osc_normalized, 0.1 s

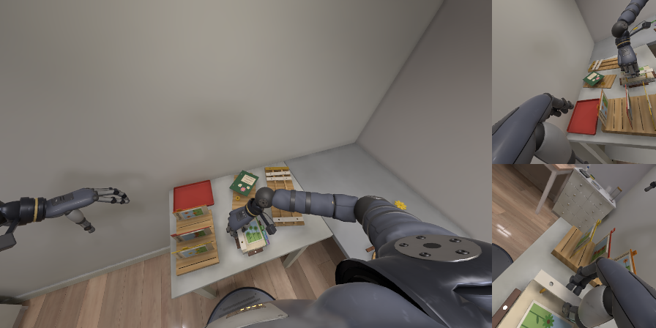R 378 -79 75, 1 0 -100, 1 100 0, 18, tips 16 30 124, 24 63 125, 6 63 125, -10 42 59, -22 41 54. L 484 314 281, 0 -24 -97, -51 84 -21, 96, tips 15 12 123, 21 -106 124, 4 -106 125, -13 -107 122, -28 -104 102. Base. Camera 126 -25 770, 64 -21 -74, -31 -95 0

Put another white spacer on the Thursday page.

[0.000, 0.000, 0.000, 0.000, 0.000, 0.000, 0.94, -0.006, -0.004, 0.004, 0.000, 0.000, 0.000, 0.000, 0.000, 0.000, 0.000, 0.000, 0.000, 0.000, 0.000, 0.000, 0.000, 0.000, 0.000, 0.000, 0.000, 0.000, -1.00, 0.000, 0.000, 0.000, 0.000, 0.000, 0.000, 0.000, 0.000, 0.000, 0.000, 0.000, 0.000, 0.000, 0.000, 0.000, 0.000, 0.000, 0.000]
